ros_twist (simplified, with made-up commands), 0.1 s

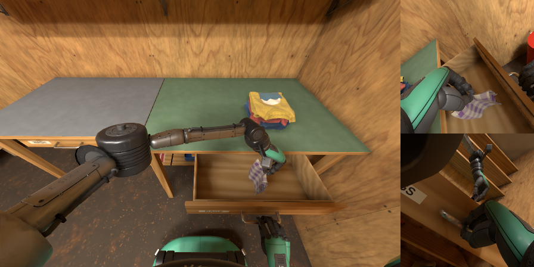R 239 -230 691, 88 -1 -48, 48 1 88, 0, tips 16 38 123, 22 52 125, 4 50 124, -12 55 121, -28 53 110. L 380 -254 821, -10 0 -99, 1 100 0, 0, tips 15 -44 123, 24 -54 126, 4 -55 124, -13 -49 121, -28 -51 109. Base. Head 0 40. Camera 139 0 1294, 68 0 -74, 0 -100 0

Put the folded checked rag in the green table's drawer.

right_twist: {linear: {x: 0.000, y: 0.000, z: 0.000}, angular: {x: 0.00, y: 0.00, z: 0.00}}
right_gripper: {position: 0.000}
right_thumb: {thumb_x: 0.000, thumb_y: 0.000, thumb_z: 0.000}
right_index: {index_x: 0.000, index_y: 0.000, index_z: 0.000}
right_middle: {middle_x: 0.000, middle_y: 0.000, middle_z: 0.000}
right_ring: {ring_x: 0.000, ring_y: 0.000, ring_z: 0.000}
right_little: {little_x: 0.000, little_y: 0.000, little_z: 0.000}
left_twist: {linear: {x: 0.002, y: 0.001, z: -0.012}, angular: {x: 0.00, y: 0.00, z: 0.00}}
left_gripper: {position: 0.000}
left_thumb: {thumb_x: 0.000, thumb_y: 0.000, thumb_z: 0.000}
left_index: {index_x: 0.000, index_y: 0.000, index_z: 0.000}
left_middle: {middle_x: 0.000, middle_y: 0.000, middle_z: 0.000}
left_ring: {ring_x: 0.000, ring_y: 0.000, ring_z: 0.000}
left_little: {little_x: 0.000, little_y: 0.000, little_z: 0.000}
cmd_vel: {linear: {x: 0.000, y: 0.000}, angular: {z: 0.00}}
head: {pan: 0.00, tilt: 0.00}
